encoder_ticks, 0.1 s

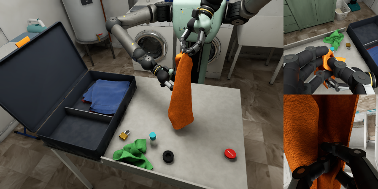R joints 94 47 -111 108 5 4 -4, 623 19 247, 41 88 -23, -91 42 0, 0, tips 0 1 142, 23 -8 141, 0 18 149, -23 -9 141. L joints 141 27 -109 102 -56 6 -120, 631 23 462, 68 -30 -66, -40 -92 0, 2, tips 0 3 144, 23 -13 143, 0 -17 149, -23 1 145. Torso joints 686. Base. Camera 1266 111 853, -64 -32 -70, -34 93 -10
3117,2583,786,3275,2102,2098,1998,0,0,1,142,23,-8,141,0,18,149,-23,-9,141,3657,2353,813,3214,1407,2112,682,2,0,3,144,23,-13,143,0,-17,149,-23,1,145,686,0,0,2048

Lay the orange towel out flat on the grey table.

3117,2589,786,3276,2100,2103,1997,0,0,20,129,23,-8,140,0,-6,141,-23,-11,140,3656,2347,815,3212,1407,2110,685,0,0,-19,129,23,-14,143,0,7,140,-23,10,140,686,0,0,2052
